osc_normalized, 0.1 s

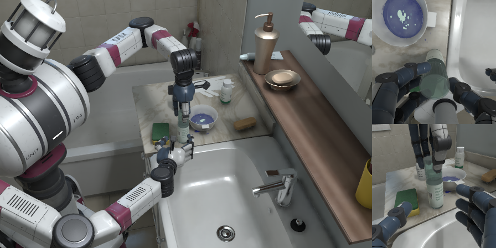R 366 336 107, -36 90 -23, 93 37 0, 65, tips 0 -42 145, 23 40 146, 0 40 146, -23 40 146. L 325 439 140, 0 0 -100, 68 -74 0, 35, tips 0 28 144, 23 -13 146, 0 -25 146, -23 -9 146. Camera 893 -461 1084, -38 62 -68, 85 53 1

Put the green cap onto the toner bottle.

[0.000, 0.000, 0.000, 0.000, 0.000, 0.000, -0.03, 0.000, 0.000, 0.000, 0.000, 0.000, 0.000, 0.000, 0.000, 0.000, 0.000, 0.000, 0.000, -0.001, 0.002, 0.000, -0.011, -0.002, -0.313, 0.69, 0.000, 0.000, 0.000, 0.000, 0.000, 0.000, 0.000, 0.000, 0.000, 0.000, 0.000, 0.000]
